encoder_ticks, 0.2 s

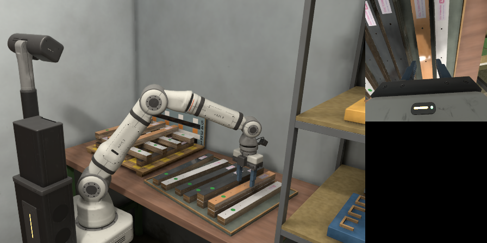R joints 52 29 82 0 69 -39, 418 -464 89, 0 0 -100, -23 -97 0, 51. Torso joints 313. Base. Camera -692 -918 694, 79 54 -30, 57 -82 2
2643,2382,2983,2047,2829,1602,51,313,0,0,2048

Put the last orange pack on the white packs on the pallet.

2642,2389,2996,2047,2809,1604,51,313,0,0,2048
